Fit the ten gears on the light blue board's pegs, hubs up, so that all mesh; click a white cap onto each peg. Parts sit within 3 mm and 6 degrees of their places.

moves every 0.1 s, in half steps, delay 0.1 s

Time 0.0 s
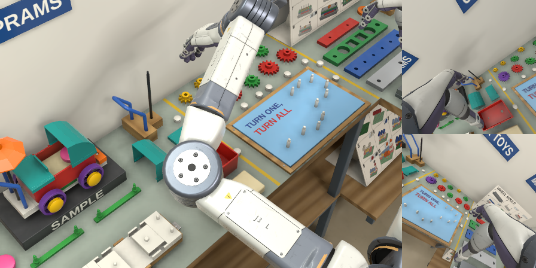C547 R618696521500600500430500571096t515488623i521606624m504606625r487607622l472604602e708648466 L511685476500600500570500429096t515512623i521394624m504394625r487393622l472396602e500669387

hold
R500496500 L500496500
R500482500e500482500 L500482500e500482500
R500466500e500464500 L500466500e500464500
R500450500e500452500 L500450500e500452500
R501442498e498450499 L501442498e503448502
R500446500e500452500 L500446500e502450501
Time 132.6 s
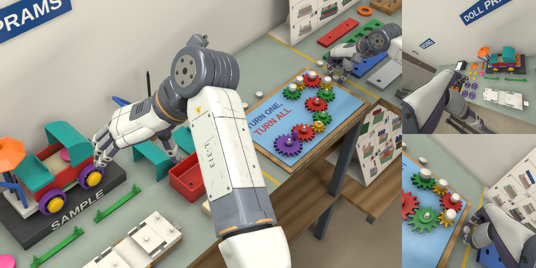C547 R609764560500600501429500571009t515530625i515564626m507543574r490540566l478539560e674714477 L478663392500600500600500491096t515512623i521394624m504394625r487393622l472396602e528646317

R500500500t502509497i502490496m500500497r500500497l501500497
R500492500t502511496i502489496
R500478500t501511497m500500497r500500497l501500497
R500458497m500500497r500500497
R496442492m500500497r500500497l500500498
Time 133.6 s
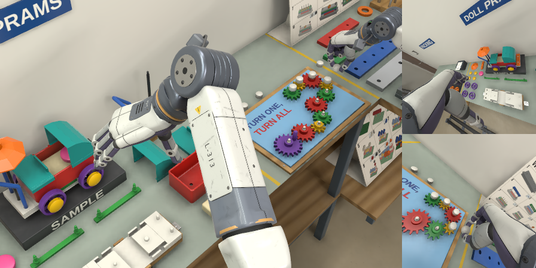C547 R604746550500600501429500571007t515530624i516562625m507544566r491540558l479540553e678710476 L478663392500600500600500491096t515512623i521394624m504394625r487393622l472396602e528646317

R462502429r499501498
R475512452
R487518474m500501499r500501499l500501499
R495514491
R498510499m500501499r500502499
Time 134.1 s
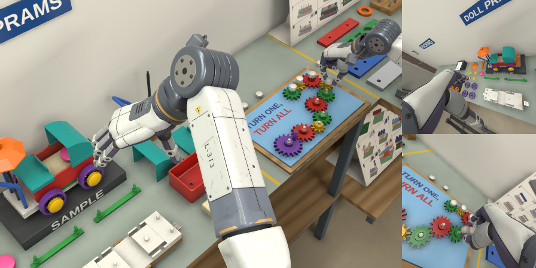C547 R597747537500600501429500571007t515530624i516562625m507544563r490542556l478541551e679714471 L478663392500600500600500491096t515512623i521394624m504394625r487393622l472396602e528646317

R500506500
hold
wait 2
R499504502500502500500
R498508503
R498518503
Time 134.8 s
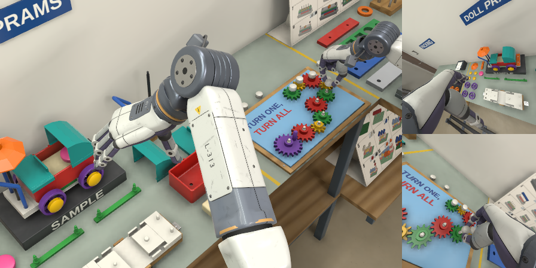C547 R597748537500600500430500571008t515530624i516562625m507545563r490543556l478542551e678714471 L478663392500600500600500491096t515512623i521394624m504394625r487393622l472396602e528646317

R499526502
R500526500
R500522500
R500516500
R500510500
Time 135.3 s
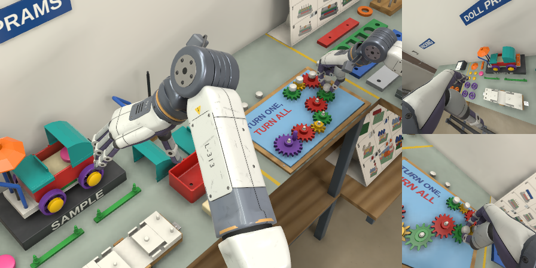C547 R597754538500600500430500571008t515531624i516562625m507545563r490543556l478542551e677716469 L478663392500600500600500491096t515512623i521394624m504394625r487393622l472396602e528646317

hold
R500506500
hold
hold
R499492502
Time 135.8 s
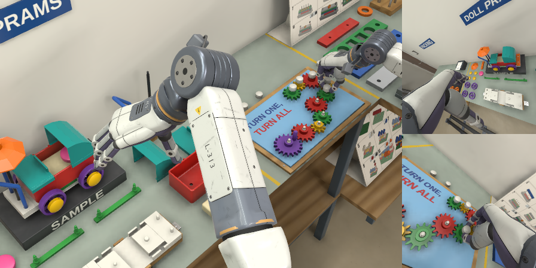C547 R597754537500600500430500571007t515531624i516561625m507545563r490543556l478542551e677716469 L478663392500600500600500491096t515512623i521394624m504394625r487393622l472396602e528646317

R499480502
R499470502
R500470500
R502480504
R501492508
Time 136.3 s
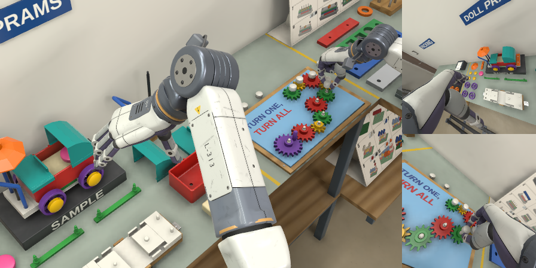C547 R596750538500600500430500571007t515531624i516562625m507545563r490543556l478542551e678715471 L478663392500600500600500491096t515512623i521394624m504394625r487393622l472396602e528646317

R501500511
R500502513
hold
R499500504
hold
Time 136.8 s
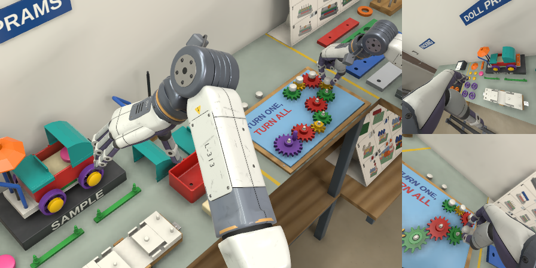C547 R597749540500600500430500571007t515531624i516562625m507545563r490543556l478542551e677714472 L478663392500600500600500491096t515512623i521394624m504394625r487393622l472396602e528646317

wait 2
R501500498
R502500494
R503500490
R502500488
R502500491
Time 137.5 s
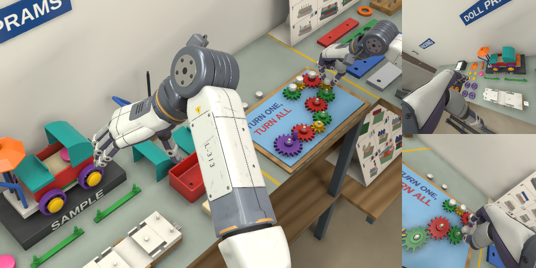C547 R597749539500600500430500571007t515531624i516562625m507545563r490543556l478542551e678714472 L478663392500600500600500491096t515512623i521394624m504394625r487393622l472396602e528646317

R501500496
hold
hold
R500504497
R500508497
R498518499
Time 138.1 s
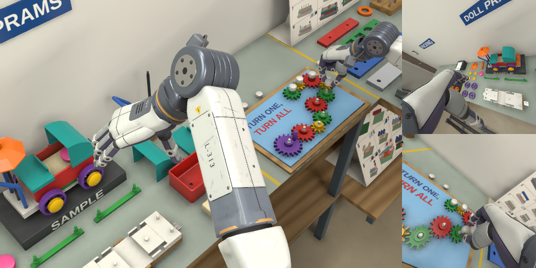C547 R597749538500600500430500571007t515531624i516562625m507545563r490543556l478542551e678715471 L478663392500600500600500491096t515512623i521394624m504394625r487393622l472396602e528646317

R500524500t502511497i501491498
R500526500
R500522500
R500516500
R500510500
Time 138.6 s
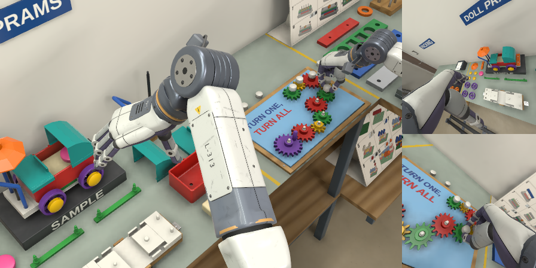C547 R597754538500600500430500571007t516531624i515562625m507545563r490543556l478542551e677716469 L478663392500600500600500491096t515512623i521394624m504394625r487393622l472396602e528646317

hold
hold
hold
R499494502
R499480502
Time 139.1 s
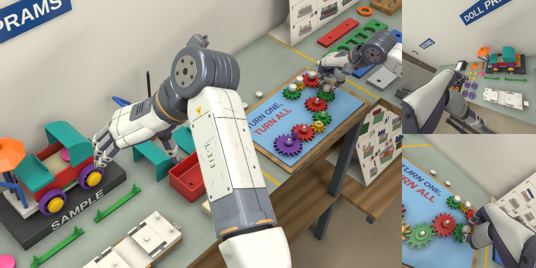C547 R597755538500600500430500571007t516532624i515562625m507545563r490543556l478542551e677716469 L478663392500600500600500491096t515512623i521394624m504394625r487393622l472396602e528646317

R499472502
R500470500
R502480504
R501490508
R501500511
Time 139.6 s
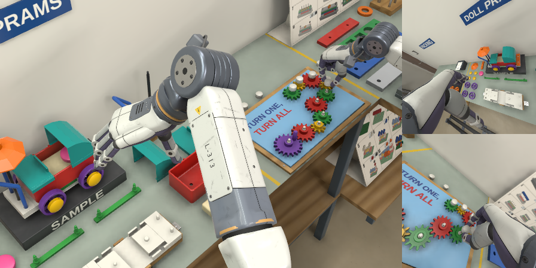C547 R597749538500600500430500571007t516532624i515562625m507545563r490543556l478542551e678715471 L478663392500600500600500491096t515512623i521394624m504394625r487393622l472396602e528646317

R500502513
Rt500510497i502489497
R499500504
hold
hold
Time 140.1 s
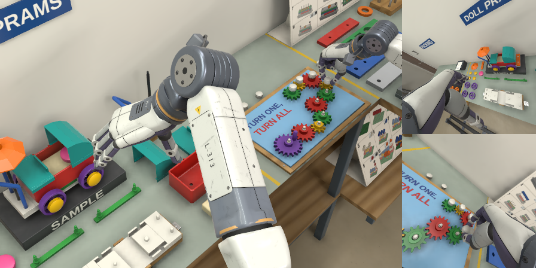C547 R597749540500600500430500571007t515532624i516562625m507545563r490543556l478542551e677714472 L478663392500600500600500491096t515512623i521394624m504394625r487393622l472396602e528646317

hold
R500500497
R501500493
R502500488
R502500488
R502500491
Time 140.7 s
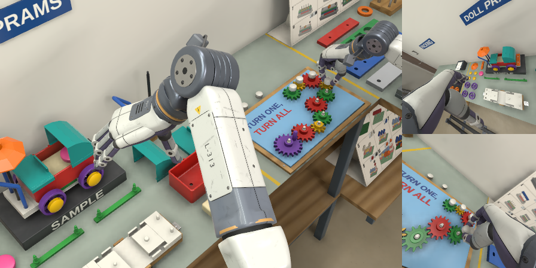C547 R597749539500600500430500571007t515532624i516562625m507545563r490543556l478542551e678715471 L478663392500600500600500491096t515512623i521394624m504394625r487393622l472396602e528646317

hold
R501500498
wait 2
R500502497
R500508497
R500518497
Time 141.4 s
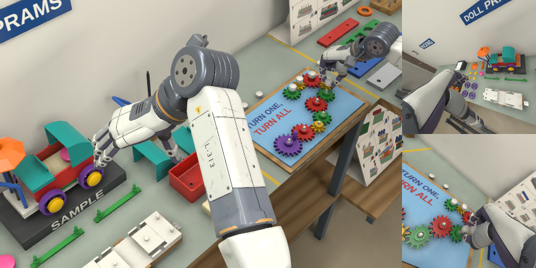C547 R597749538500600500430500571007t515532624i516562625m507545563r490543556l478542551e678715470 L478663392500600500600500491096t515512623i521394624m504394625r487393622l472396602e528646317

R500524500
R500526500
R500520500
R500514500
R500510500
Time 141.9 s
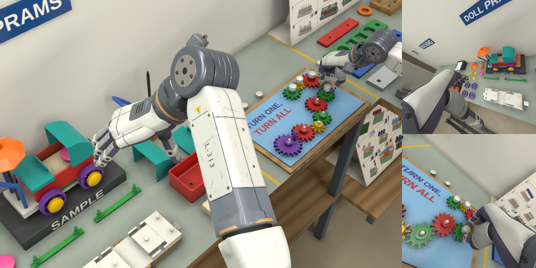C547 R597754538500600500430500571007t515532624i516562625m507545563r490543556l478542551e678716469 L478663392500600500600500491096t515512623i521394624m504394625r487393622l472396602e528646317

hold
hold
hold
R500500500t501505499i501495499
R500498500t499500500i500499500
Rt500498500i500502500
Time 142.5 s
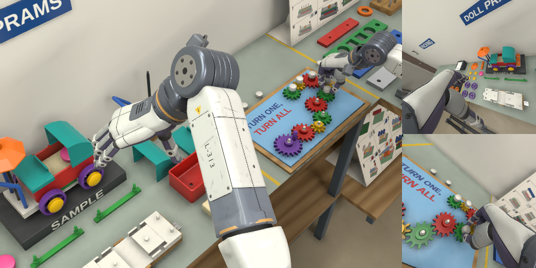C547 R597756538500600500430500571007t515532624i516562626m507545563r490543556l478542551e677717468 L478663392500600500600500491096t515512623i521394624m504394625r487393622l472396602e528646317

R500498500t500496500i500504500
R500488500t501494500i500507500m500500502r500499502l500499501
R500474503t500495500m500499507r500496503l501497503
R500460513500498500500i499503499m500498507r500499505l501498505
R500456526m499499507r500499504
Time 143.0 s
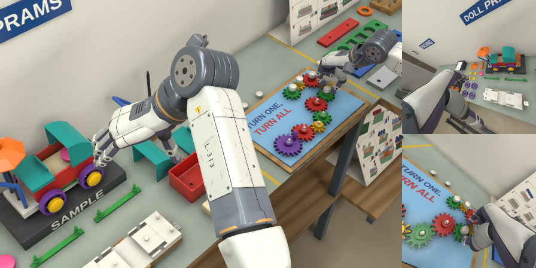C547 R597753538500600500430500571017t515525624i516570626m507544565r490541557l478540552e678716469 L478663392500600500600500491096t515512623i521394624m504394625r487393622l472396602e528646317

R502468558m499500505r500500506l500500502
R505486586499498502500m500500502l500500502
R506496605499496502500i500499501m500500502r500500504
R506500607500496500500l500500502
R506506607i500499500
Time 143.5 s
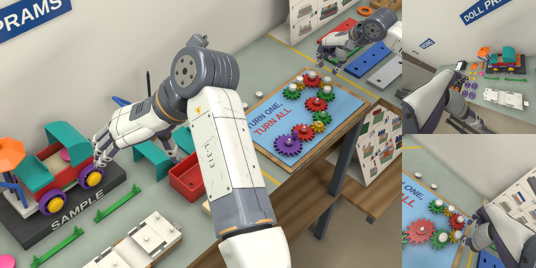C547 R598747553500600499428500570017t515524624i515571625m506543573r490540565l478539557e674711480 L478663392500600500600500491096t515512623i521394624m504394625r487393622l472396602e528646317

R507514600500498500500l500500502
R504530582500498500500
R503546561501496498500l501500501
R502546532
R503534512
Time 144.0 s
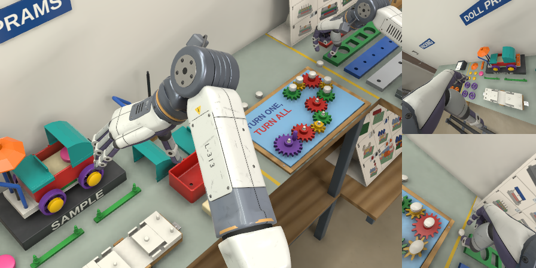C547 R599752575500600499427501568017t515524624i515570625m506543574r490541566l478539559e664708493 L478663392500600500600500491096t515512623i521394624m504394625r487393622l472396602e528646317

R502520501502500501500
R500512500
hold
R500504500
hold
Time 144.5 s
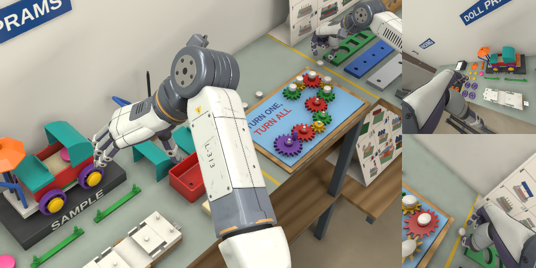C547 R599757577500600500426500567017t515524624i515570625m506543574r490541566l479539559e662709493 L478663392500600500600500491096t515512623i521394624m504394625r487393622l472396602e528646317

hold
hold
R500514500e502498501
R502528501t500503500i500496500
R502532501
R500526500t500503500i500496500
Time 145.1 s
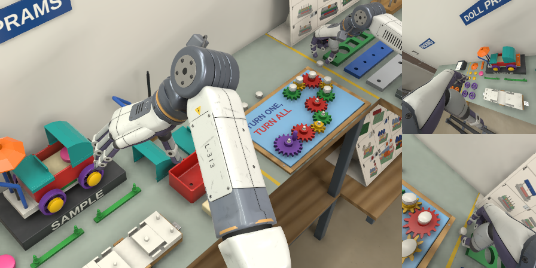C547 R600760577500600500426500567016t515525624i515569625m506543574r490541566l479539559e662709493 L478663392500600500600500491096t515512623i521394624m504394625r487393622l472396602e528646317

R500516500t500503500i500496500
R500508500i500496500
Rt500503500i500495500
R500502500i500495500
Rt500501500i500498499
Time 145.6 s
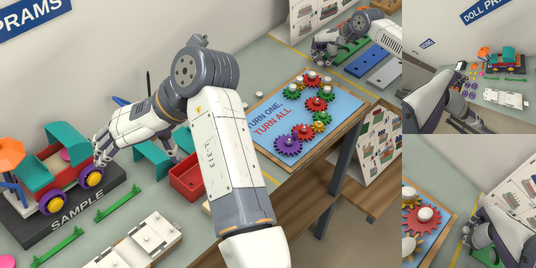C547 R600764577500600500426500567009t515529624i515563626m506543574r490541566l479539559e661710493 L478663392500600500600500491096t515512623i521394624m504394625r487393622l472396602e528646317

R500500500t500505499i501495498m500500499r500500499l500500499
R500492500t501509498i502491497m500500497r500500497l500500497
R498478499501498498500l501500497
R498460493501492498500t501510497i501491497m500500497r500500497
R497444485500482500500t501511497m500500497r500500497l501501498
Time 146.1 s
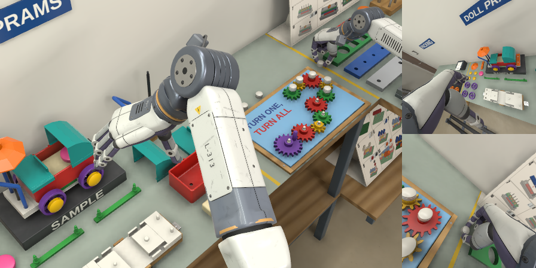C547 R600762577500600500426500567008t515529624i516561625m506543571r490540564l479539557e661710493 L478663392500600500600500491096t515512623i521394624m504394625r487393622l472396602e528646317

R492434463499472502500i501491497m500500497l500500498
R487432439500466500500m500500497r500500497l500500498
R483446415500462500500i502490497m500500497l500500498
R479462401500462500500m500500497r500500497l500501498
R475478393499462502500i501490497m500500497l500501498
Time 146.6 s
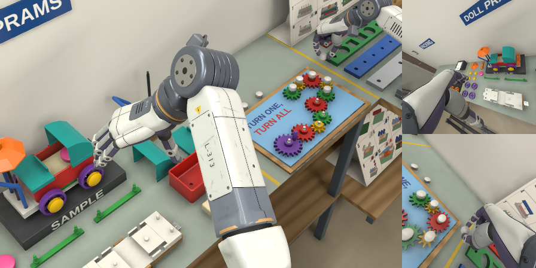C547 R597748566500600501413500548007t515530624i516561625m506543567r491540560l479539554e668706491 L478663392500600500600500491096t515512623i521394624m504394625r487393622l472396602e528646317

R475488390497462500500
R476498389497460500500m500501498r499501498l500501499
R476502392498460499500e524500473
R477506400500462500500e519498479
R480508415499464502500m500501499r500502499l500501499
